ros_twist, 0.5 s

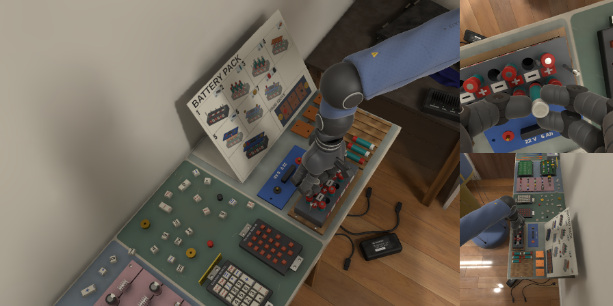R 671 -24 94, -1 9 -100, -15 98 9, 5, tips 0 -15 158, 15 13 160, -15 11 160. Base. Camera 227 318 1092, 53 -15 -83, -40 -91 -9

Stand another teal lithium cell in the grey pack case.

twist: {linear: {x: 0.001, y: 0.000, z: -0.025}, angular: {x: 0.00, y: 0.00, z: 0.00}}
gripper: {position: 0.000}
thumb: {thumb_x: 0.000, thumb_y: 0.000, thumb_z: 0.000}
index: {index_x: 0.000, index_y: 0.000, index_z: 0.000}
middle: {middle_x: 0.000, middle_y: 0.000, middle_z: 0.000}
cmd_vel: {linear: {x: 0.000, y: 0.000}, angular: {z: 0.000}}
